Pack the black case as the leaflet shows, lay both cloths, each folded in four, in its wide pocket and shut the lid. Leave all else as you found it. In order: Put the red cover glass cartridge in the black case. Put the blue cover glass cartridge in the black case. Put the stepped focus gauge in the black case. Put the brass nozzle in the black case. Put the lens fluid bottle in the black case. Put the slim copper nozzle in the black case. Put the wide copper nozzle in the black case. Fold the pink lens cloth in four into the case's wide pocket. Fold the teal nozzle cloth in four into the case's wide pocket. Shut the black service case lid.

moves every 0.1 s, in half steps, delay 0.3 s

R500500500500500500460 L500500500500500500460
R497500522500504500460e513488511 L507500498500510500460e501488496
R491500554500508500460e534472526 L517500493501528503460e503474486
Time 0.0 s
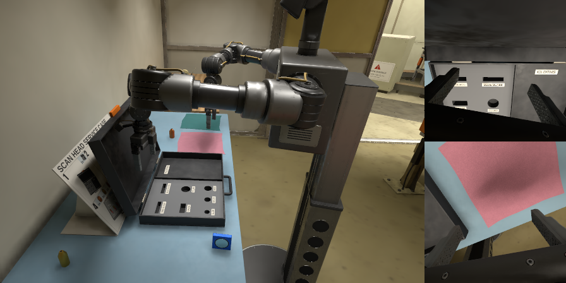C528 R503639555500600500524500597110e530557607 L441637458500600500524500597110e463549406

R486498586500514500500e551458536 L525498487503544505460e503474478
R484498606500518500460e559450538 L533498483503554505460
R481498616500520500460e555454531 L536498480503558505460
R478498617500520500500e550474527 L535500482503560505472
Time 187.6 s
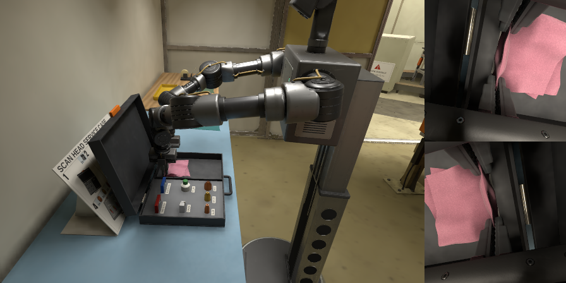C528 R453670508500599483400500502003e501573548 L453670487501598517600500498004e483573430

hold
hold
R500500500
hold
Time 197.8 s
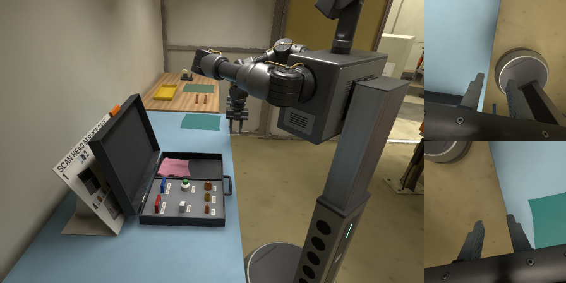C528 R539649605499600500400499507036e594552593 L535649552500600500600500494036e494555516

B553500497
B560500498
L500500500 B565500498
B566500499
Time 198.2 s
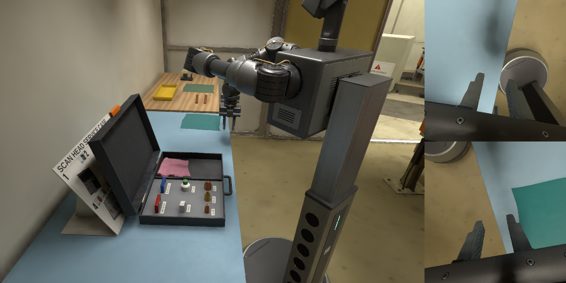C528 R529649617499600500400499507036e586552603 L526649564500600500600500494036e486554526

B568500499
B566500499
B563500499
B557500499
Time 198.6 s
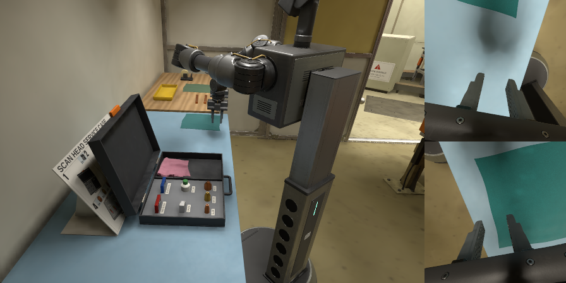C528 R514649638500600500400500507036e571552623 L510649586500600500600500493036e471554547

B550500500
B540500500
B530500500
B519500500
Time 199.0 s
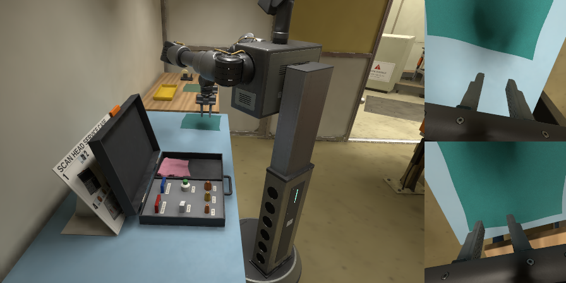C528 R499650659500600500400500507036e555552644 L495649606500600500600500493036e455554568

hold
hold
hold
hold
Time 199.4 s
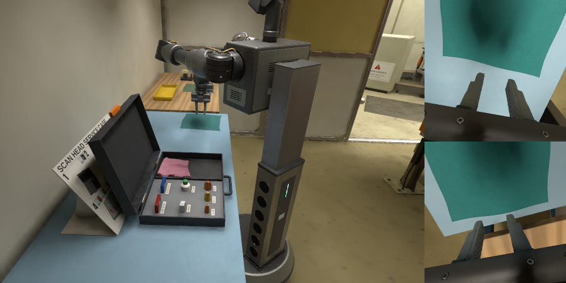C528 R492650668500600500400500508036e547552654 L488650615500600500600500493036e447554578

hold
hold
hold
hold
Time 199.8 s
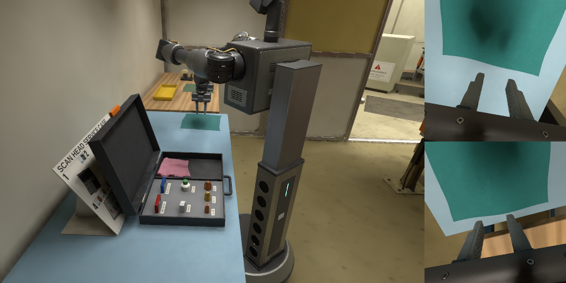C528 R493649667499600500400499508036e547552654 L488649614500600500600500493036e447554578

R500498500
R496498507 L496500507
R489498513 L489500513
R490500511 L490500511
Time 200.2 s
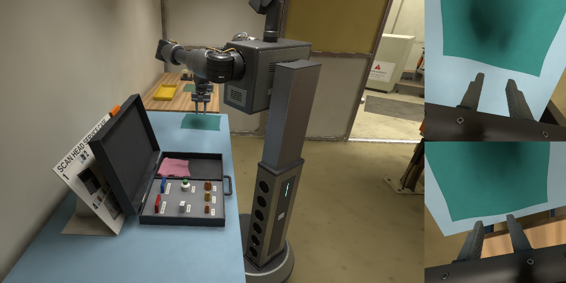C528 R492649667500600500400500507036e547552654 L488649614500600500600500493036e447554578

hold
hold
hold
hold
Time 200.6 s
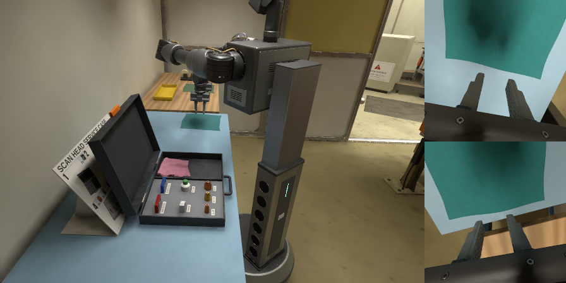C528 R490649669500600500400500507036e545552653 L487649616500600500600500493036e447554578

R500524500e496526499 L500524500
R500550500501500498500e490550491 L499552497
R500576500 L499578496500502500500
R500584500 L499586496
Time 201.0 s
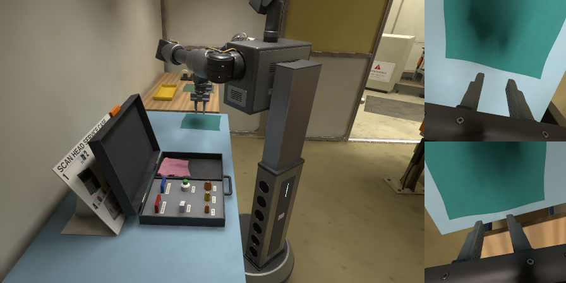C528 R491649669499600500400499507036e545553653 L487649616500600500600500493036e447554578

R500578500e492572479 L499578497
R501568498 L501566498
R502552501 L501550498
R500536500 L501536498
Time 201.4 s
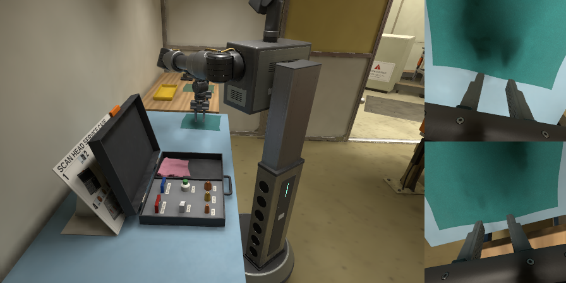C528 R491664669501600500400501507036e543564650 L487665616500600500600500492036e448564579

R500518500 L501520498
hold
L500504500
hold
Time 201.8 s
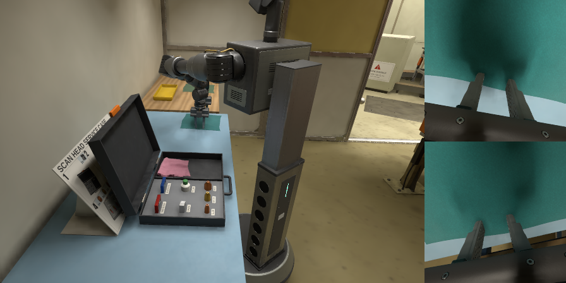C528 R491674669501600500400501507036e541575645 L487674615500600500600500492036e450573579

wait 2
R500502500
R500504500
R500506500
hold
R500506500
hold
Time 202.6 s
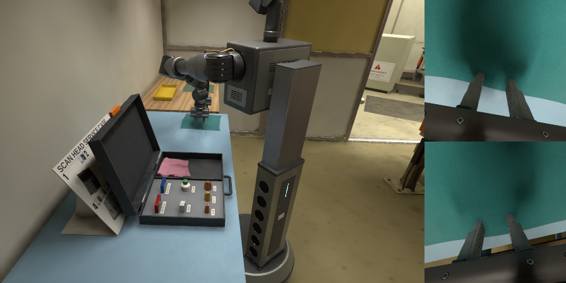C528 R491674669500600500400500507036e541576645 L487674615500600500600500492036e450573579

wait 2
L500506500
hold
R500506500500500500490 L500504500500500500490
R500506500500500500490 L500504500500500500490
R500506500498500499490 L500504500500500500490
R500506500498500499490 L500504500500500500490
R500506500500500500490 L500504500500500500490
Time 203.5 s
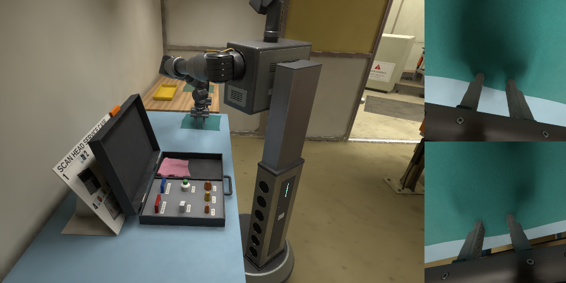C528 R491674669500600501400500507036e541576645 L487674615500600500600500492031e450573579

R500506500500500500490 L500506500500500500492
R500506500500500500492 L500504500500500500492
R500506500498500499493 L500504500500500500495
hold
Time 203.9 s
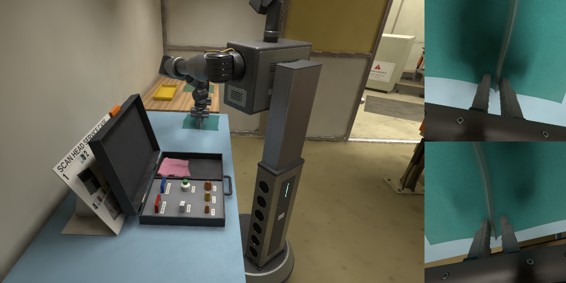C528 R491674669500600501400500507015e541576645 L487674615500600501600500492009e450573579

R500508500500500500495
L497506501
R500506500
hold
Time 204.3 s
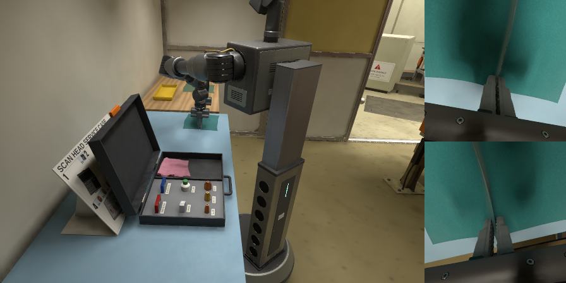C528 R491674669500600500400500508002e540576645 L487674615500600501600500492002e450573579

hold
R493476502498500499500 L494476500498498499500
R489444503 L487444500
R484414503 L484416503
R487404500 L485404499
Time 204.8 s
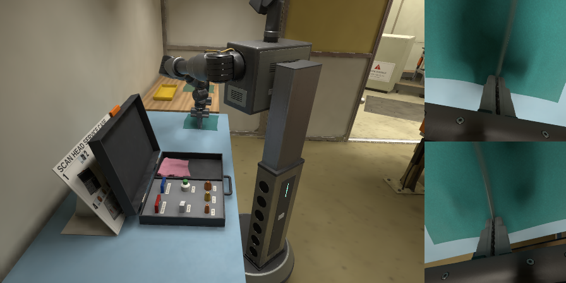C528 R491674669500600501400500508002e541576645 L487674615500600501600500492002e450573579

R487400500 L487400500e485422495
R494408500 L492408499
R517446499498500499500 L517444499
R547490499 L546488496
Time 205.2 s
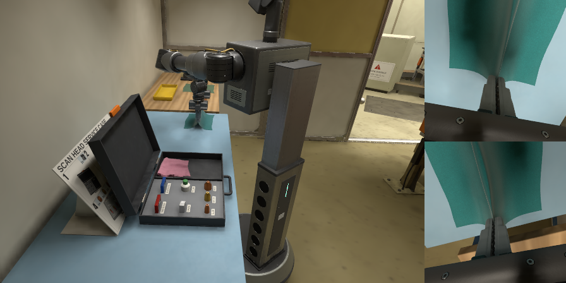C528 R488660670500600500400500507002e541565648 L484660616500600500600500493002e446563577

R568526497 L566526497
R574542499 L574544499
R571554496 L573556497
R561556493 L563558494500500500500
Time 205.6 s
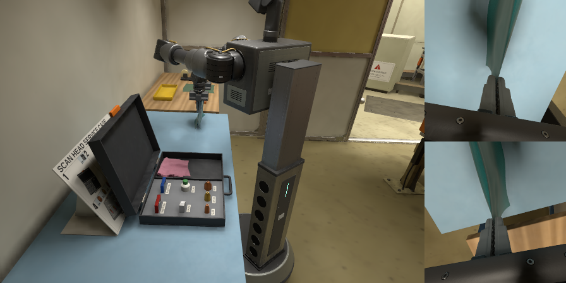C528 R491648669500600500400500507002e546556654 L487648615500600500600500493002e446554578

R555558493 L555560493
R552560494 L551560494
R547560497 L547560497
R545556498e527528513 L543554497e539540515
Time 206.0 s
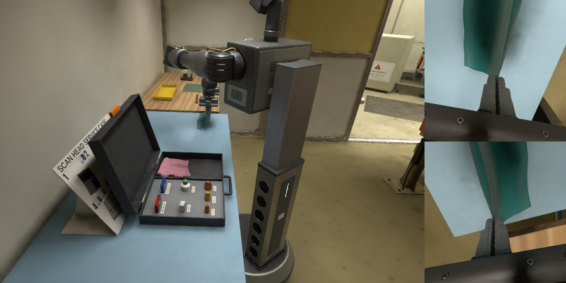C528 R505658668500600499400500508002e558560664 L501658614500600499600500493002e455563584

R541540497 L541540497
R537522497 L539522498
R524508497 L524510497
R511504499 L509502497
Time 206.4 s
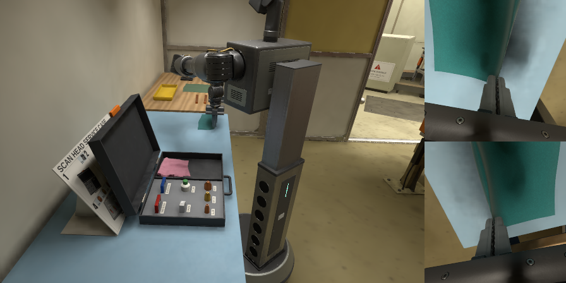C528 R515670667500600499400500508002e565567667 L510670613500600499600500493002e463573588

L501500498
hold
hold
hold
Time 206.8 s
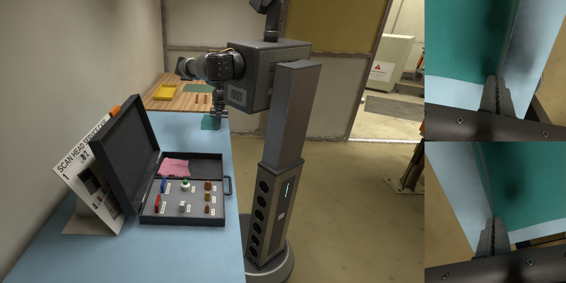C528 R520673667500600499400500508002e570568669 L516673613500600500600500493002e468576589

R500500500500500500518 L500500500500500500518
R500500500
hold
hold
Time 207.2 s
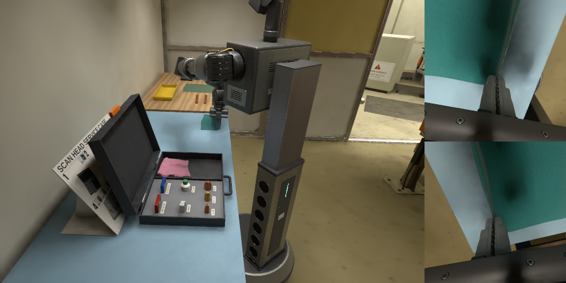C528 R520673667500600499400500508002e569568669 L516673613500600500600500493002e468576589

R504498499 L504500499
R522498497 L524500497
R541494497502500501500 L543496497
R545476498 L545476498
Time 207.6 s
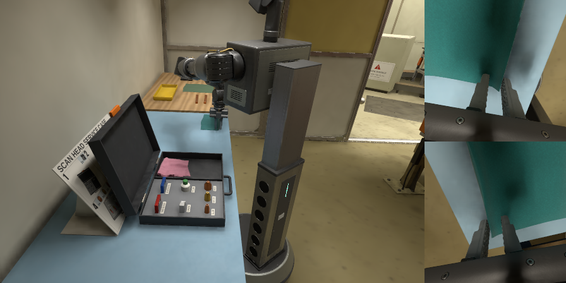C528 R520673667500600499400500508020e569568669 L516673613500600500600500493020e467576589

R534454499 L532454500
R507434498500502500500 L506436500502502501500
R485428493500508500500 L482430504502508501500
R476440484498526499500 L463442517503526499500e473440498
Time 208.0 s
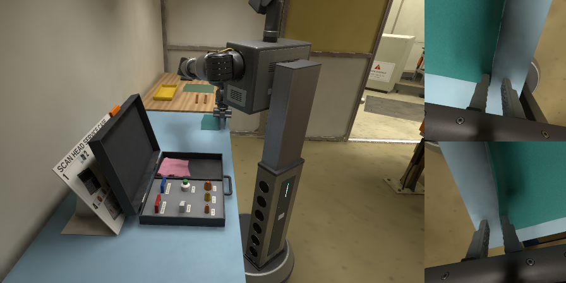C528 R526671667500600500400500508020e575566672 L522671613500600500600500493020e472576591

R478462472494546500532e492484497 L456462532503546499532e471448492
R484484465491556501500e497498497 L460480539505558497500
R490490465493558502500 L463490541505560497500
R491494463493558502500 L466494539507558498500
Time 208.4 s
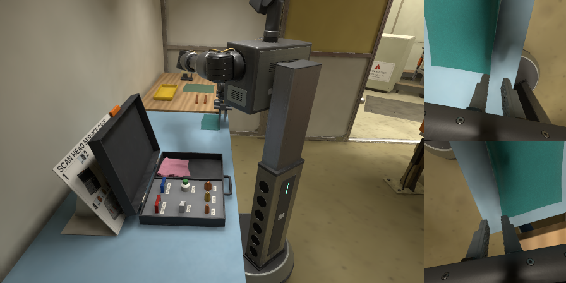C528 R525658665499600500401499515020e578558674 L520659614500600501599500485020e469566592

R489494463494560504500 L465494537506558496500
R489494463494560504500 L465494537506560496500
R489494463494560504500 L464494539506560496500
R489494465496558505500 L467494537506558496500e489478496
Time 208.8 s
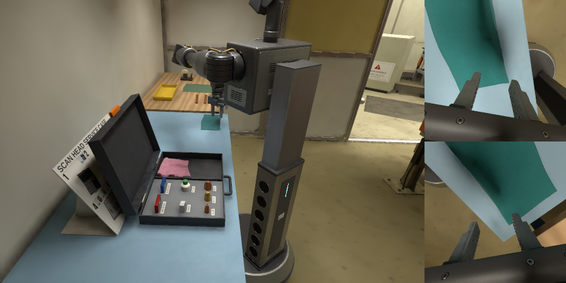C528 R523656658497600496415500553052e577559674 L512656622503600504585500447052e464560590

R490496465496558505500 L467494537504558495500
R490494465496558505500 L467492537504560495500
R490494465496558507500 L467492535503560492500
R488492467497558508500 L467492535503558492500
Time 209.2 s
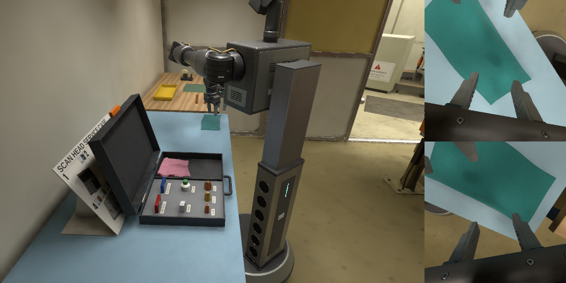C528 R520654651492600495444500583052e579563674 L505655630508600505557500418052e461557588

R489494469498556506500e485506493 L468494534502556494500
R492496472499546504500e482504492 L474494527501548496500
R496496480501534504500e489500496 L480496521501534496500
R497498489501520503500 L488498511501518498500
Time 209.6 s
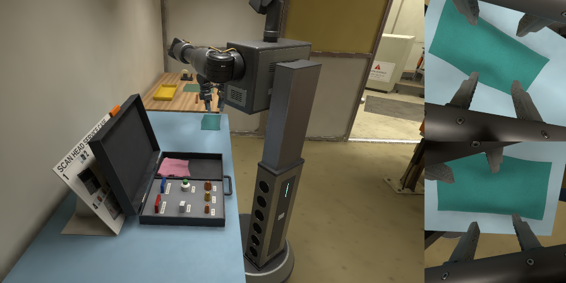C528 R518653644485599498481500598052e579566674 L499653637515599502519500402052e461554589

hold
hold
L501500498500500500500
hold
